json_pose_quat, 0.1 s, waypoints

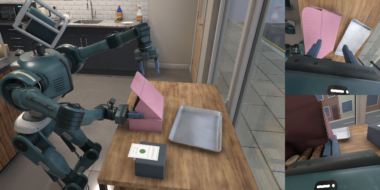R 548 -92 93, 100 2 4, 2 -100 0, 2. L 572 47 262, 20 2 -98, 98 -2 20, 66. Base. Camera 681 -919 662, -13 87 -48, 99 15 0
{"right": {"position": [0.548, -0.092, 0.093], "rotation": [0.007, -0.693, -0.008, -0.721], "gripper": 0.002}, "left": {"position": [0.572, 0.047, 0.262], "rotation": [0.064, 0.710, 0.696, 0.080], "gripper": 0.066}, "base": [0.000, 0.000, 0.000]}

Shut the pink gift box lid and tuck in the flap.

{"right": {"position": [0.549, -0.091, 0.093], "rotation": [0.010, -0.695, -0.010, -0.719], "gripper": 0.000}, "left": {"position": [0.572, 0.041, 0.262], "rotation": [0.058, 0.700, 0.708, 0.065]}}
